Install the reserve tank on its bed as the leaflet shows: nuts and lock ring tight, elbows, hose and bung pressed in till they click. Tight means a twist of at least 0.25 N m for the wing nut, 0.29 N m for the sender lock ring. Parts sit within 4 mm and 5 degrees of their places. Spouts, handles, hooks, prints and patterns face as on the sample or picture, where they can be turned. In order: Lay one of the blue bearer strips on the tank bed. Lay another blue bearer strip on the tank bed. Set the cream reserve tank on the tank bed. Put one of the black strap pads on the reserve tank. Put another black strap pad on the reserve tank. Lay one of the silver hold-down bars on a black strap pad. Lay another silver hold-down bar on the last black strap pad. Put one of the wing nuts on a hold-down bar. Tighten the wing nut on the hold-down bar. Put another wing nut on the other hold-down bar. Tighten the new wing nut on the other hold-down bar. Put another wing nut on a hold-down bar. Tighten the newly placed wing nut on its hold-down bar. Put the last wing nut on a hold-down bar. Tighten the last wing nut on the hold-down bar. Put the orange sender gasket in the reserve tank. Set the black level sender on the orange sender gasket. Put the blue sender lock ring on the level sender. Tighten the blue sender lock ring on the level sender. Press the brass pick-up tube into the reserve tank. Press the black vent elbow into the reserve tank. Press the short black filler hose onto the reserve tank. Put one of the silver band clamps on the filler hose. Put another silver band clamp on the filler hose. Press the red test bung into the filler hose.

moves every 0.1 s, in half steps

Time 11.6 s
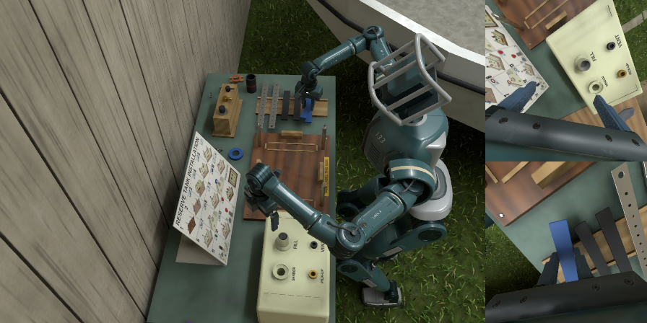C551 R545879630500600501411500546029e612813660 L494827457500600500562500421110e552796416

R449490472501538502500
R451490468498538501500
R453492464498538501500
R454492462500538500500
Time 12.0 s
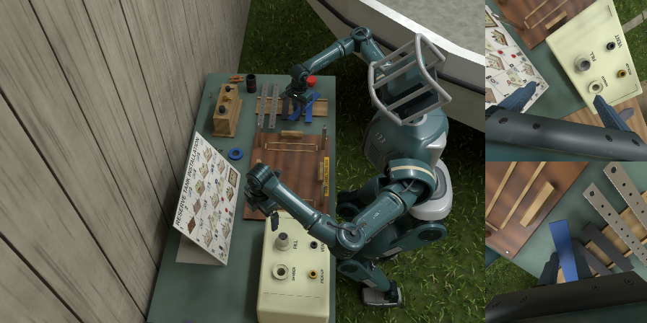C551 R534877623500600501427499569029e600812658 L494827457500600500562500421110e552796416

R456494461500538500500
R459496459500538500500
R464498455501538502500
R467498452501538502500e451494478 Le500502500
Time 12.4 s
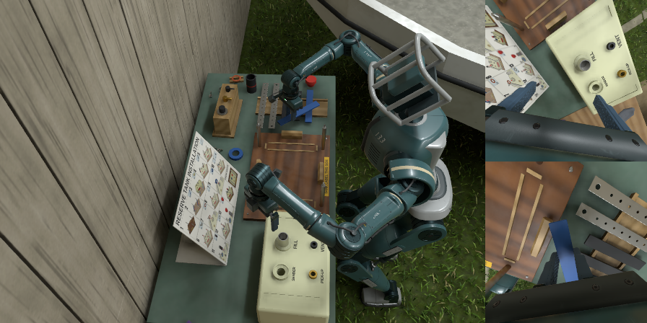C551 R525876614500600501450499586029e588812653 L494827457500600500562500421110e552796416

R468500451498538501500e451490475
R469498448498540501500e454494475
R472500446500538500500
R475500443500538500500
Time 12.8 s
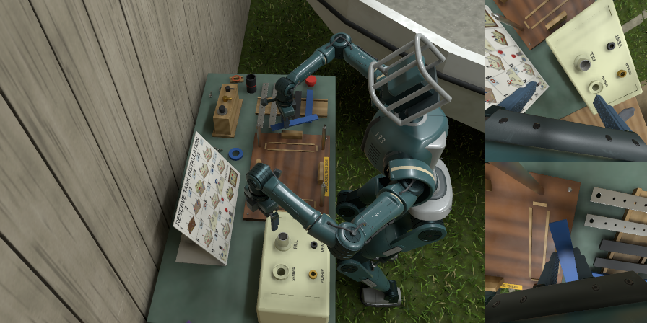C551 R519876603500600501476499597029e578811648 L494827457500600500562500421110e552796416

R479504442500538500500
R482510443500536500500
R487518449500530500500
R490526459498524501500
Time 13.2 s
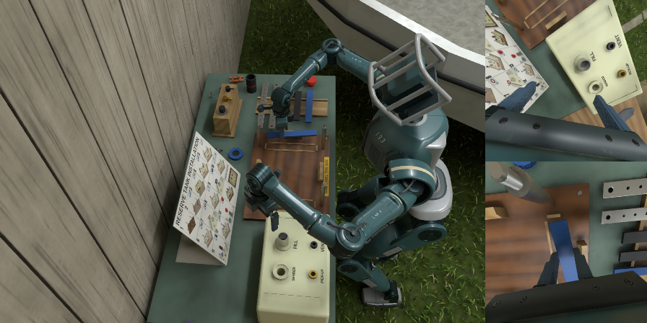C551 R515878591500600501502499600029e569812641 L494827456500600500562500421110e552796416

R494526474498516501500
R497522487
R499512496500502500500
hold
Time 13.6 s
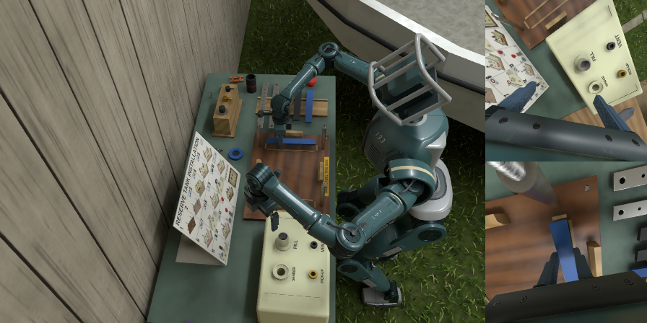C551 R514882587500600500510500600029e567815639 L494827457500600500562500421110e552796416

hold
R500500500
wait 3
R500504500
R500510500500502500500
R500518500500504500500
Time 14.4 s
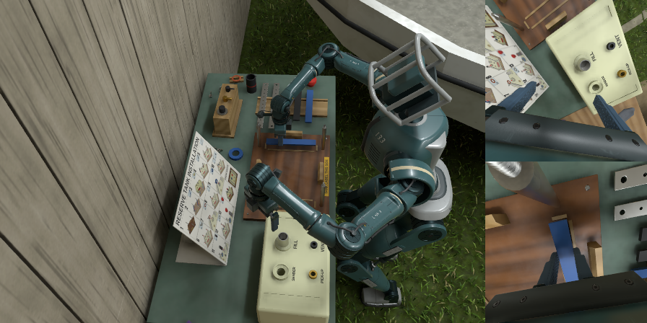C551 R514884587499600500510500599029e567815639 L494827456500600500562500421110e552796416

R502522499500504500500
R502524499
R500524500500502500500
R500520500
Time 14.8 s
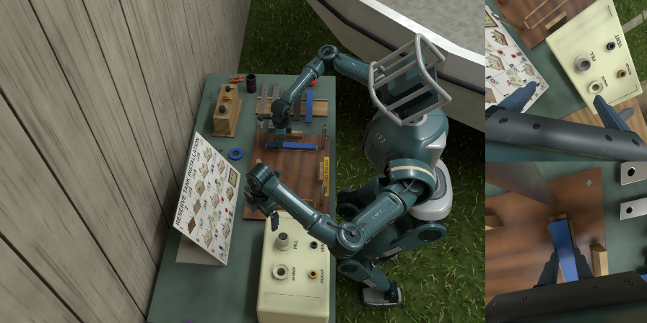C551 R514889587499600500512500599029e566818638 L494827456500600500562500421110e552796416

R500514500
R500510500
R500508500
hold
hold
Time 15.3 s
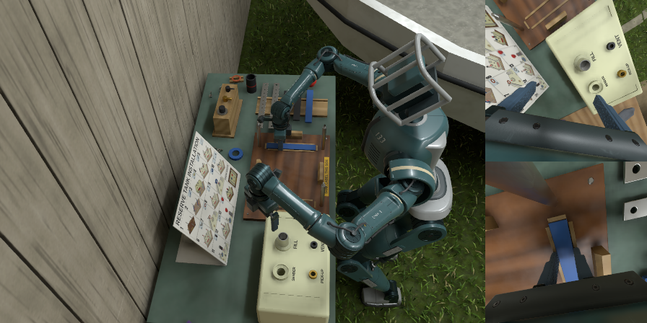C551 R514891587499600501512499599029e566819638 L494827456500600500562500421110e552796416

hold
hold
hold
R500500500
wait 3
R500500500500500500510
hold
hold
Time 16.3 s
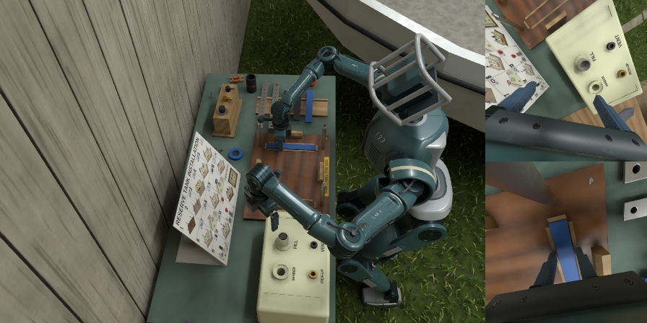C551 R514891587499600501512500599039e566819638 L494827456500600500562500421110e552796416

hold
R500496500
R501488502
R503472500
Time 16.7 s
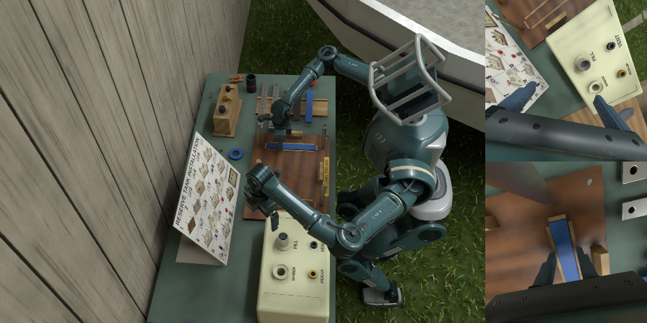C551 R514889587499600501513500599039e566818638 L494827456500600500562500421110e552796416

R503452500500498500500
R504440505500494500500
R508442514500490500500
R514456520500482500507
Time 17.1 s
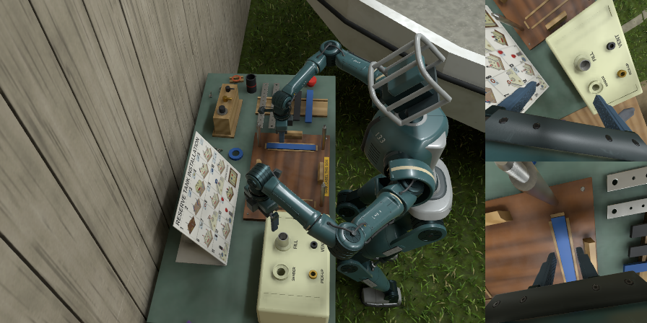C551 R515877589499600500507500600039e568813641 L494827456500600500562500421110e552796416

R518476529500474500500
R526492535502468499500
R527502540500466500500
R527504540500464500500
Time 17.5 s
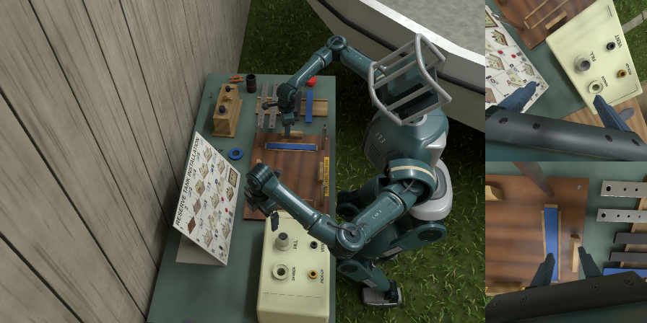C551 R521875597499600500483499599046e575812646 L494827456500600500562500421110e552796416

R527506540499462498500
R530506540502464499500
R530506540500464500500
R528504541500464500500
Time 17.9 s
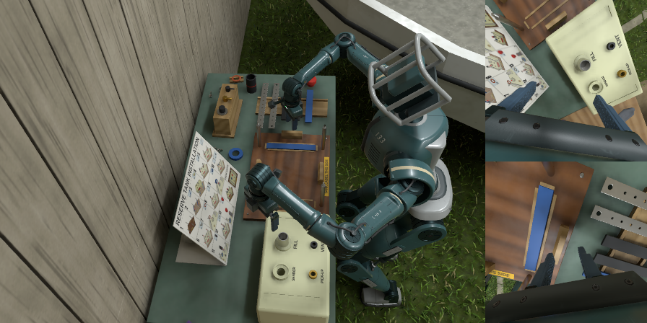C551 R527877605499600500457499590046e584813651 L494827456500600500562500421110e552796416

R525504541500464500500
R527506540502464499500
R527508540502464499500
R528510541500464500500
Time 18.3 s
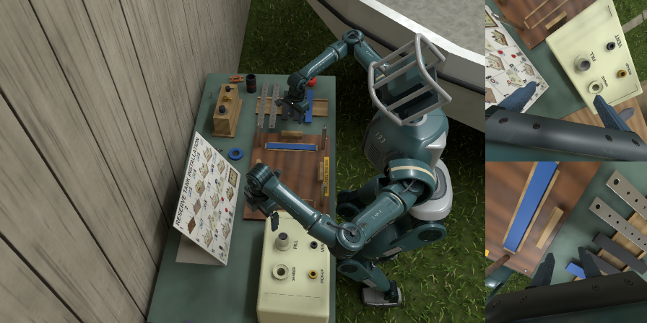C551 R533878614499600501434499575046e593813655 L494827456500600500562500421110e552796416

R528510541500464500500
R527512540500464500500
R527514540500462500500
R529514539500462500500
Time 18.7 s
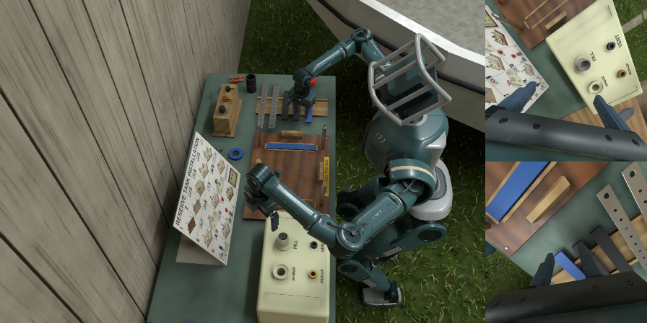C551 R539881623499600500416499555046e603814658 L494827456500600500562500421110e552796416

R530514540500464500500
R527512540500464500500
R527512540500464500500
R527512540502466499500
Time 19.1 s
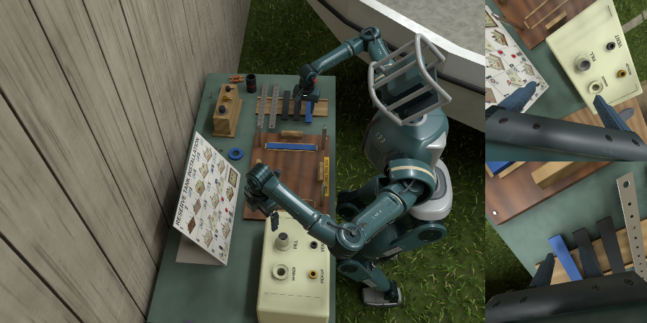C551 R545883631499600500405499531046e612814660 L494827456500600500562500421110e552796416

R523512535502470499500
R518510529500474500500
R514506520500482500500
R509504511500490500500
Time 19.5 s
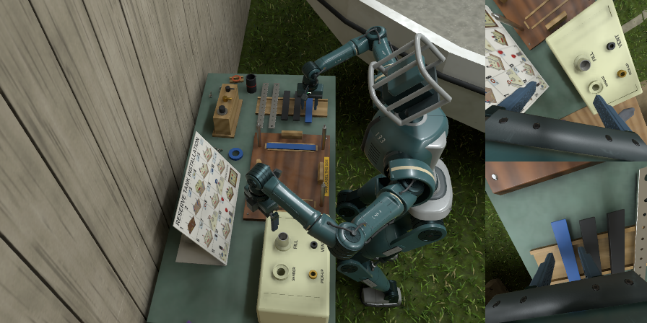C551 R548885637499600500401499514046e618814660 L494827457500600500562500421110e552796416

R504502505
hold
hold
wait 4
R499508498
